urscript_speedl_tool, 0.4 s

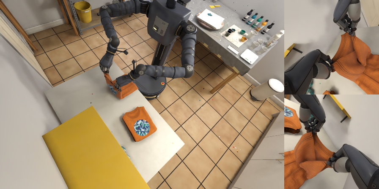R -155 819 591, -15 98 -13, -33 -18 -93, 0, tips 13 49 123, 22 47 124, 1 53 126, -13 47 122, -28 49 109. L -51 831 474, -15 98 -13, 96 18 23, 0, tips 15 -52 119, 22 -60 126, 2 -52 124, -12 -49 122, -28 -51 110. Base. Camera 1040, 12 89 45, 99 -13 0

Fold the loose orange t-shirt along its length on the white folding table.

speedl(in_tool([0.032, -0.065, -0.007, -0.17, -0.10, 0.00]), a=5) # right
rq_move(255) # right
set_thumb([0.000, 0.000, 0.000]) # right
set_index([0.000, 0.000, 0.000]) # right
set_middle([0.000, 0.000, 0.000]) # right
set_ring([0.000, 0.000, 0.000]) # right
set_little([0.000, 0.000, 0.000]) # right
speedl(in_tool([0.034, 0.060, -0.008, 0.17, -0.09, 0.00]), a=5) # left
rq_move(255) # left
set_thumb([0.000, 0.000, 0.000]) # left
set_index([0.000, 0.000, 0.000]) # left
set_middle([0.000, 0.000, 0.000]) # left
set_ring([0.000, 0.000, 0.000]) # left
set_little([0.000, 0.000, 0.000]) # left
set_base([0.000, 0.000, 0.000])
